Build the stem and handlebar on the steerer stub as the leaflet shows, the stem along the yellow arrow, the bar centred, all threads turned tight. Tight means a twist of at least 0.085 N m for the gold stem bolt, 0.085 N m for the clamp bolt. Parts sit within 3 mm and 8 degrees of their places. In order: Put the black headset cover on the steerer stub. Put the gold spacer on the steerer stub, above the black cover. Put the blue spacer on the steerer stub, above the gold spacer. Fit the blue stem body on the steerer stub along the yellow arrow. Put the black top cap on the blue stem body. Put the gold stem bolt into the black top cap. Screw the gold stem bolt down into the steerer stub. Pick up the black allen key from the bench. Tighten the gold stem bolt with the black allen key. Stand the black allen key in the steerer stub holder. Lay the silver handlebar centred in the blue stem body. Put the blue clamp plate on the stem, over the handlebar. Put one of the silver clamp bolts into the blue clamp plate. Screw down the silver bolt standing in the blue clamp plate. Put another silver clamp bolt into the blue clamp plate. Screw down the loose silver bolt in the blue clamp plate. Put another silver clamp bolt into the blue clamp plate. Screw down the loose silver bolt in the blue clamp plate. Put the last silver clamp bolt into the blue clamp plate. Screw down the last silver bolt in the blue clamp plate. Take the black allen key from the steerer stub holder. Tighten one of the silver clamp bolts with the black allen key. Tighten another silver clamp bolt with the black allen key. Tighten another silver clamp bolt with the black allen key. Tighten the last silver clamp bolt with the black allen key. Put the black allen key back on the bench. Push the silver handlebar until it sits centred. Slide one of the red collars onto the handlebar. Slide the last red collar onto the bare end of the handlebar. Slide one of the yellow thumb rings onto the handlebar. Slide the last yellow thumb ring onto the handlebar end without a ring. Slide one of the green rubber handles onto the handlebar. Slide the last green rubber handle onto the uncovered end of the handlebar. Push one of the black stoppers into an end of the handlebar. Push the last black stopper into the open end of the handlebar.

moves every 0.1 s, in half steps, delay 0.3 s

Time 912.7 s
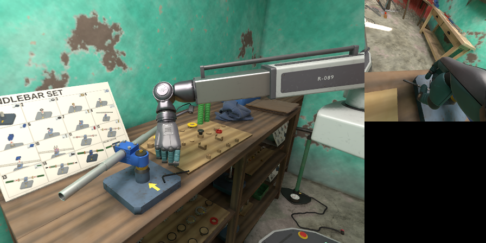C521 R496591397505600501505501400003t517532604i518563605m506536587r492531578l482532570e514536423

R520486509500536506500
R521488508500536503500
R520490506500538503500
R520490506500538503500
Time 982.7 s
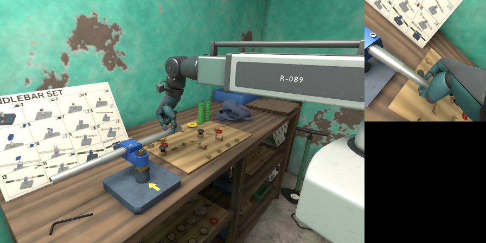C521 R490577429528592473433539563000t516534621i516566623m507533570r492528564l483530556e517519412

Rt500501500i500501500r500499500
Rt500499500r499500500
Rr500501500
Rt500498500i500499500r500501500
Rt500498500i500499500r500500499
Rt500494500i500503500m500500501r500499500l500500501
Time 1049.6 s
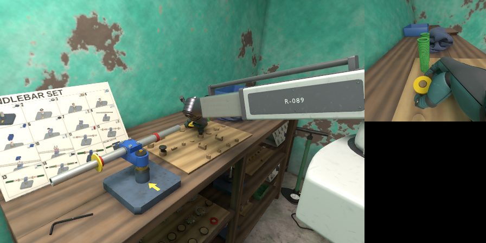C521 R515602507465577553584500554031t515512622i516581623m507536587r492532578l482532570e525557444

Rt500504500
hold
Rt500502499i500494500r500499499
Rt501506499i501489500m500499497r500498496l501499497
Rt501507499i501488500m500498496
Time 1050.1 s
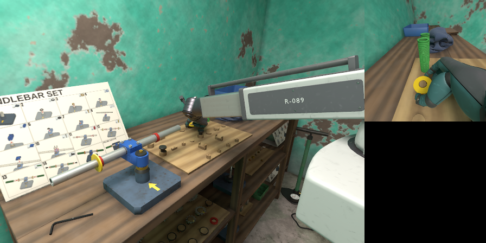C521 R515602507465577553584500554027t515516622i515580623m507536586r492531577l482532570e525557444

Rt501508499m500498496r500499496l502499496
Rt500508499m500498496r500499496l502500496
Rm500498496r500499496l502500496
Rm500499496r500499496l501499496
R500490500m500499496r500499496l501499496
R500470500m500499496r500499496l500499496
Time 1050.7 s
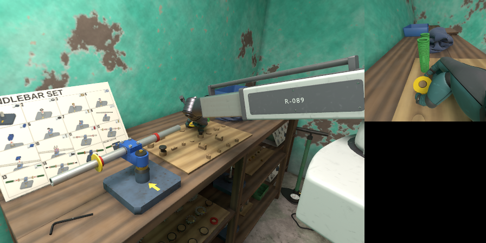C521 R515602507465577553584500554025t515516622i515579623m507533581r492530573l483531565e525557444

R499458493496504504500t501507499m500499496r500499496
R501460477488510508500t501508499m500499496r500499496l500500498
R500468465481516512500
R499478455477520513500m500500497r500500497l500501499
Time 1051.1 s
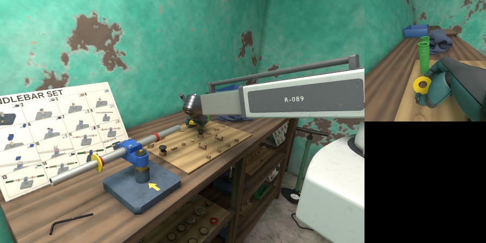C521 R515596506465578553585502553024t515516622i515578623m507532576r492528568l483530559e525552444

R499484452473520515500
R500488453471518516500
R500486453471518516500m500501498r500501498
R499486452471516516500
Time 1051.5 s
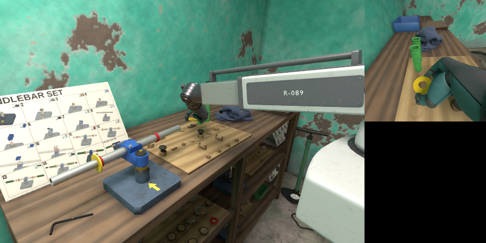C521 R515591496464582544590519540024t515516622i515578623m507531572r492528566l483531557e524541441

R500486453471514516500
R502488452470514517500
R502488452468514519500
R502488452468512519500
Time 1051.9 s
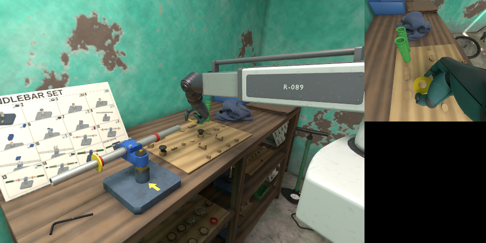C521 R514588485458585532590536523024t515516622i515578623m507532570r492529565l483531557e525533440

R500486453468510519500
R502488452470508520500
R503488453470506520500
R503488453470506520500
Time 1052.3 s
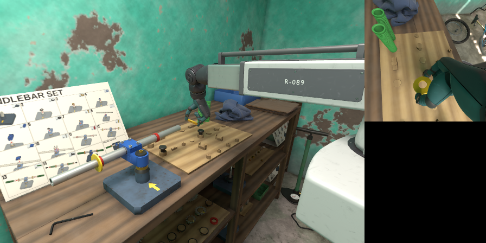C521 R513585473448584518585552504025t515516622i515578623m507532570r492529565l483531557e530526440

R502488452470504520500
R502488452470502523500
R502490452470502523500
R503490453470500523500
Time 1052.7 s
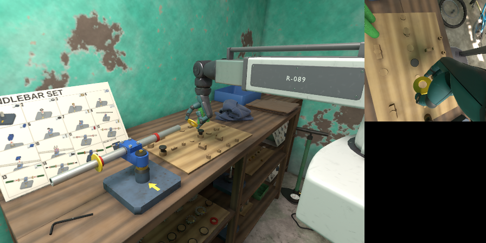C521 R513582462436577503576563488025t515516622i515578623m507532570r492529565l483531557e537523439

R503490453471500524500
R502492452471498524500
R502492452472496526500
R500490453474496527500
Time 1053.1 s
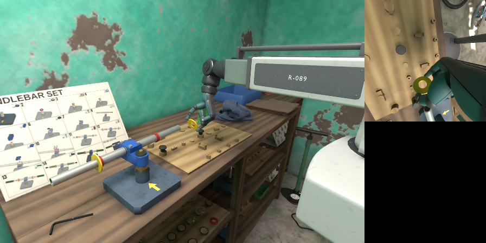C521 R513579450424564489564572472025t515516622i515578623m507532570r492529565l483531557e545523439

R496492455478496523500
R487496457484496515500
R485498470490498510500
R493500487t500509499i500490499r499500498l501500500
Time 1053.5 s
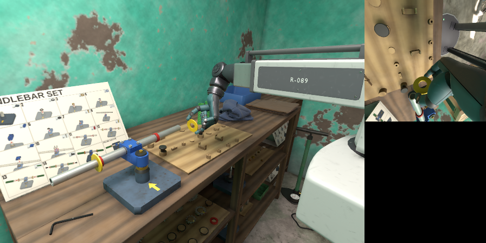C521 R512576439414545477551576460025t515516622i515578623m507532570r492529565l483531557e552527437

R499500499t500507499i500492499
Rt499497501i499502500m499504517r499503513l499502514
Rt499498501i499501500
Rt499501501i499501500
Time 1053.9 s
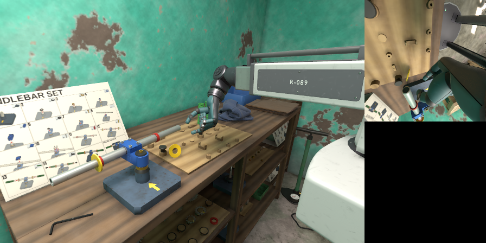C521 R510575435412540474548577457008t516526621i516566622m507532570r492529564l483531557e552528434

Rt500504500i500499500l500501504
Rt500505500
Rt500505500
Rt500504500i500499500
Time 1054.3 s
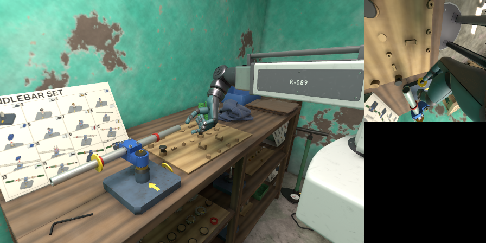C521 R510575435412540474548577457010t515526622i515567622m506536587r491532578l482532570e552528435

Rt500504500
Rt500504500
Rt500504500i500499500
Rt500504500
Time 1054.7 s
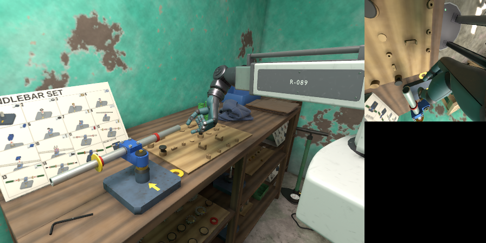C521 R510575435412540474548577457005t515531622i515566623m506536587r491532578l482532570e552528435

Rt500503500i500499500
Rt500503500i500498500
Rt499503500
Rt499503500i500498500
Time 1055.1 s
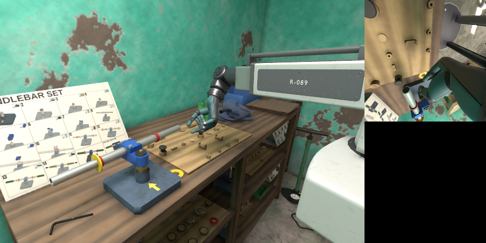C521 R510575435412540474548577457000t515537622i515565623m506536587r491532578l482532570e552528435

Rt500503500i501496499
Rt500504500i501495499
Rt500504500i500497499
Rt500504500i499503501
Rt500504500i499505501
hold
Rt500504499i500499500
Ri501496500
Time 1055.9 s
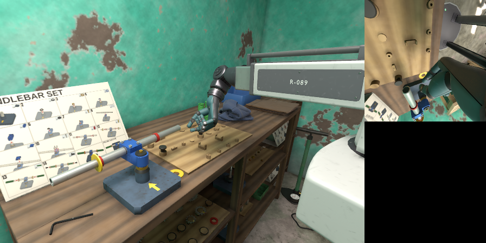C521 R510575435412540474548577457000t515540623i516562622m506537588r491532578l482532570e552528435

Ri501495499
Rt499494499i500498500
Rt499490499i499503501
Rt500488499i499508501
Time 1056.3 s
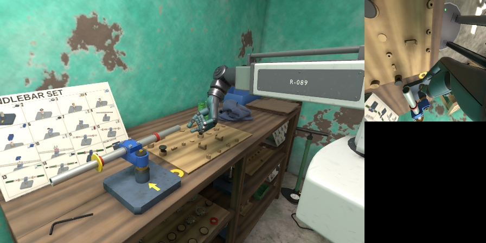C521 R510575435412540474548577457000t516541623i516561622m506537588r491532578l482532570e552528435

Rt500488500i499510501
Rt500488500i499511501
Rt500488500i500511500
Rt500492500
